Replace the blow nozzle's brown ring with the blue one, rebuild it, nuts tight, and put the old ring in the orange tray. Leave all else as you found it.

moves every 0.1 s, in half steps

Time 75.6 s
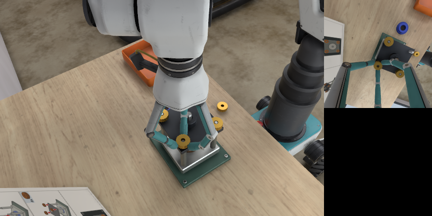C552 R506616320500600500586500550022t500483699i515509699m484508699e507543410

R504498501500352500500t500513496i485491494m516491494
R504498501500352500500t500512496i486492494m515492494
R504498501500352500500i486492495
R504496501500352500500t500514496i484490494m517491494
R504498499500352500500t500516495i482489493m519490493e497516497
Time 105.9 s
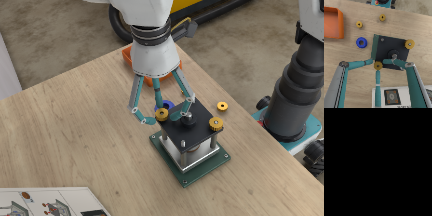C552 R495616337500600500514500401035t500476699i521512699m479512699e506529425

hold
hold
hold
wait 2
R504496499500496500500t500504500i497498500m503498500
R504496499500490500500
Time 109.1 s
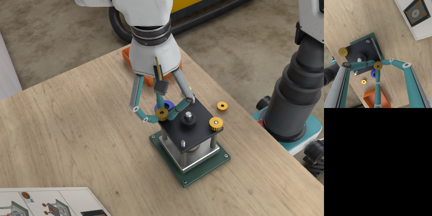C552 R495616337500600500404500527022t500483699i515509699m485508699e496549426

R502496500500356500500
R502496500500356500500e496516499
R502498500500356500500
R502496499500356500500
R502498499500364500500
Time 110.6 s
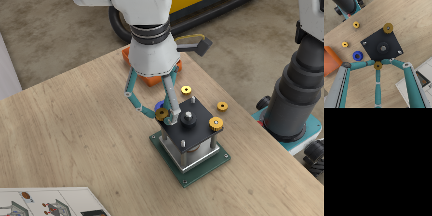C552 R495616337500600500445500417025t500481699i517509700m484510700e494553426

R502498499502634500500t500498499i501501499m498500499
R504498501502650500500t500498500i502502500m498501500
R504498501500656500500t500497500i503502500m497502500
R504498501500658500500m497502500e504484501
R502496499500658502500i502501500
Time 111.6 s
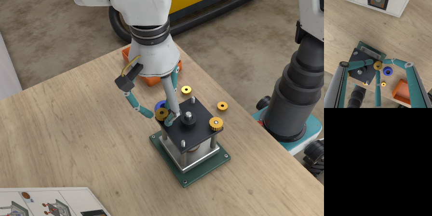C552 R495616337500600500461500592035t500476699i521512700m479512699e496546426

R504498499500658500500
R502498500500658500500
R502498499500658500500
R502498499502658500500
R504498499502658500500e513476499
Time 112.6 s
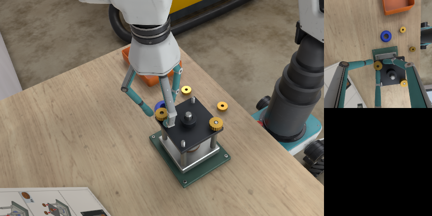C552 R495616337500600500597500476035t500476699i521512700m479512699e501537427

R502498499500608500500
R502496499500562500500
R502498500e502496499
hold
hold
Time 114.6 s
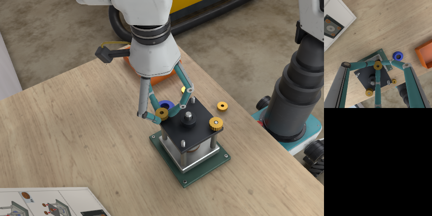C552 R495616337500600500537500593022t500483698i515509699m485508699e498542427

R504498499500360500500
R502498499500362500500
R504498499500362500500e494520499
R504496499500362500500
R504496501500362500500
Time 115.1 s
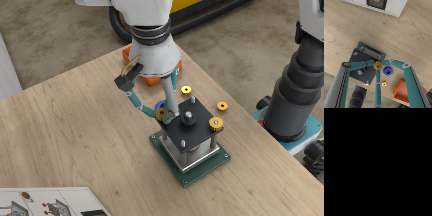C552 R495615337500600500444500583022t500483698i515509699m485509699e497546426

R504498501500360500500
R504496501500360500500
R504496499500360500500
R502496499500362500500e497514497
R502496499500362500500
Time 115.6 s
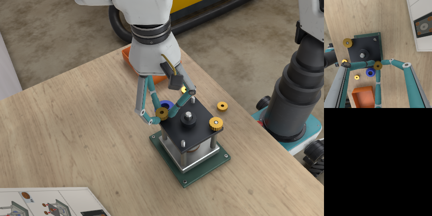C552 R495615337500600500400500501022t500483698i515508699m486509699e495550426

R502496500500362500500
R502494500500362500500
R502494499500362500500
R504496499500368500500
R504496499500404500500
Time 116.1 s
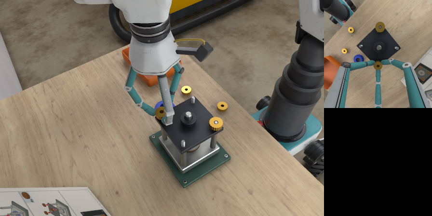C552 R495615337500600500441500419022t500483698i515508699m486509699e495552426

R504498499502446500500
hold
R504498499500492500500
hold
hold
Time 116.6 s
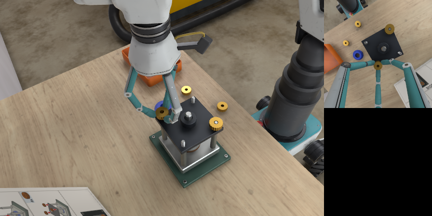C552 R495615337500600500455500411022t500483698i515508699m486509699e495553426

hold
R502488499500504500500
R502476500500510500500t500513496i479488492m519488493
R500456498500532500500e510474494
R495446497502556500500
R480454491502580500500
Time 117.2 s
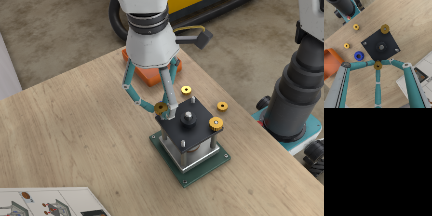C552 R495610337501600500442500418022t500483698i515508699m485509699e496550425

R464474487500594502500
R455504482500606502500
R451526482500612502500
R455542482500620500500
R456550485500626500500
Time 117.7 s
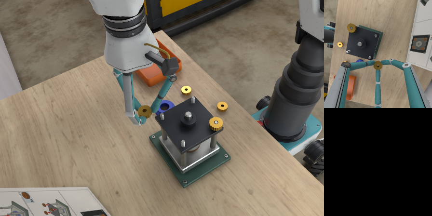C552 R486610334500600500402500478022t500483698i515508699m485509699e497550422

R460554486500630500500
R464556487500630502500
R468560488500630502500e500526485
R470562488500630502500e500526484
R472564489500628502500
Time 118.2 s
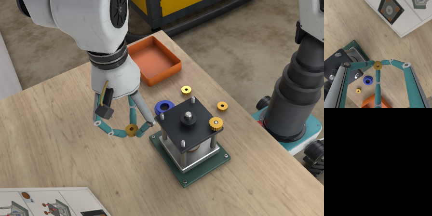C552 R478622331501600500423500564022t500483698i515508699m485509699e497555419

R476566490500624502500
R480566491500616500500
R483566494500610500500
R489568495500600500500
R491568496500588502500
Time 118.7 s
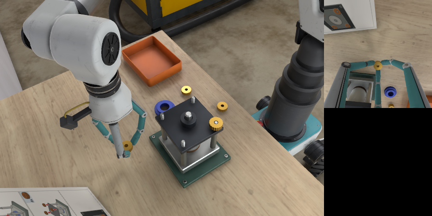C552 R473636330501600500493500600022t500483698i515508699m485509699e497562416

R496556499500560502500
R500540500500534502500
R502520500
R504510501500506500500
hold
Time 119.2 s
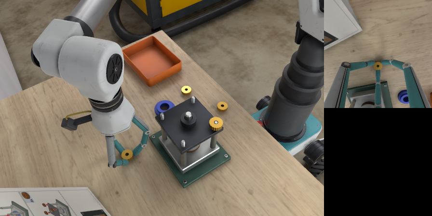C552 R472645329500600500520500598022t500482698i515508699m485509699e496565416

hold
R502498500
hold
Rt500507498i489494496m510494496
Rt500500499i500500501m501500500
Rt500499500i501500500m499501500
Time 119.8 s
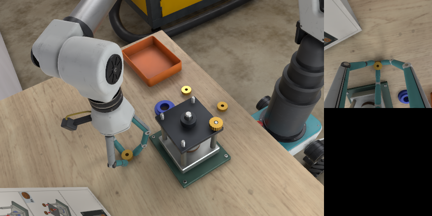C552 R472645329500600500521500598024t500481698i516509700m484509699e496566416

Rt500499500i501501500m499501500
Rt500498500i502501499m498501500
Rt500498500i502501500m498501500
Rt500495500i505503500m495503500
Rt500496501
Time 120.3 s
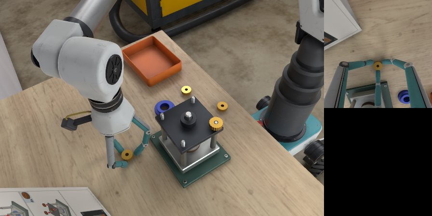C552 R472645329500600500521500598033t500476698i520511699m480511699e496566416

hold
Rt500499501
R504494499
R504486499
R504462499500514500500
R504430499500536500500
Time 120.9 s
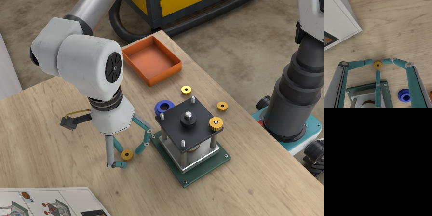C552 R473643329500600500522500597038t500475700i522512699m478513699e497565416

R512400501500562500500
R527378501502582500500
R549372502502596500500m499500500
R570374501502606500500e523422508
R588384502500614500500
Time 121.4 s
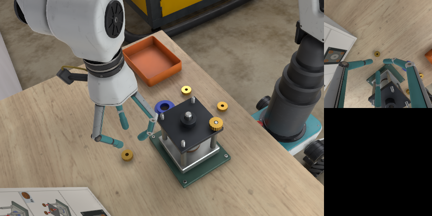C552 R478621329500600500570500571038t500475700i522512699m478513699e499552417

R602396503500620500500
R614410504500622500500
R625424505500624498500
R633440503500624498500
R639460504500624498500
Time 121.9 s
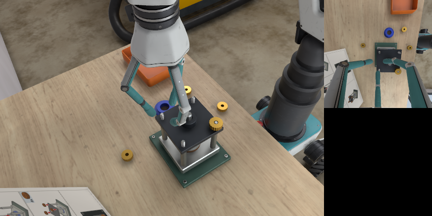C552 R501603330500600499600500494038t500475700i522512699m477513699e504537420

R631488504502620499500e530454497
R614520504502614499500e526464494
R584552503500604498500
R551576501500596498500
R525580500500576498500
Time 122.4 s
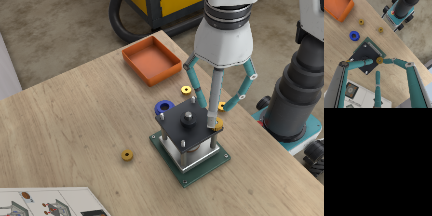C552 R522607330500600500567500426038t500475700i522512699m477513699e509530419

R510566500500550500500
R506542501500526500500
R504520501
hold
hold
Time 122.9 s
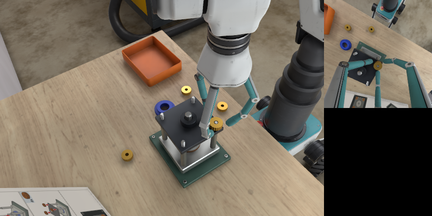C552 R523616331500600500549500413038t500475700i522512699m477513699e508532418

hold
hold
Rt500505500i495498500m504498500
R502498499500498500500i491495500m509495500
R502498499500494500500t500505500i496498500
R502498499500488500500t500505500i496498500m504498500
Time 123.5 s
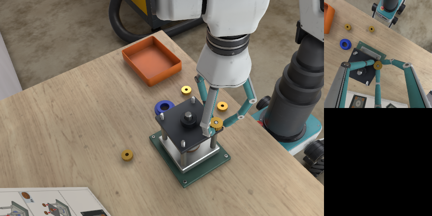C552 R523617330500600500551500414026t500480700i517510700m483509700e508532418

R502498500500474500500t500501500i498499500
R504498501500458500500t500506498i490494497m509495497
R504500499500426500500t500512496i483490494m517491494
R504500499500398500500t500511496i485490494m516492494
R502498500500376500500m516494494
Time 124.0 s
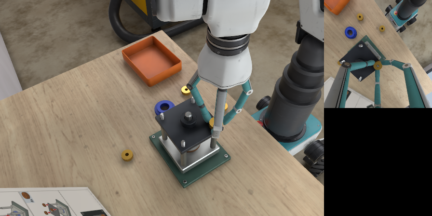C552 R523617330500600500583500444022t500482699i514510699m484507699e506535418

R502498500500366500500
R502498500500362500500
R502498499500362500500i487489495
R502498499500362500500
R502498499498362500500
